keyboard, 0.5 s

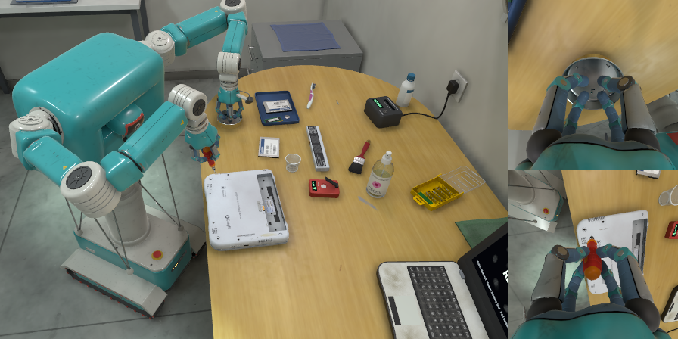R -103 762 847, 16 96 23, 73 4 -68, 17, tips 0 -16 122, 14 0 122, 0 14 122, -16 0 122. L -64 899 1207, 0 100 0, 16 0 -99, 22, tips 0 17 123, 18 0 123, 0 -18 123, -18 0 123. Base. Camera 1674, 2 69 72, 100 -3 0

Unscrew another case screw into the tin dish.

R> d11 f1 s86 k3 e45 j13 x15 ring 0 0 -1
